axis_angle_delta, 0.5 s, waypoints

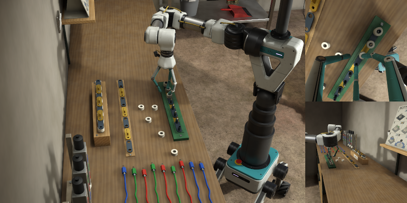R 372 -390 79, 0 0 -100, -71 70 0, 40, tips 0 -26 199, 23 13 199, -23 13 199. Base. Camera 1627 475 1185, -63 -48 -61, -60 80 0

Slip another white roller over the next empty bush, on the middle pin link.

position: 7.6 -1.3 -3.0; rotation: -0.54 0.81 0.25 0.2; gripper: 4.1; thumb: 0.0 -0.1 0.1; index: 0.0 0.0 0.0; middle: -0.1 0.0 0.0
base: 0.0 0.0 0.0
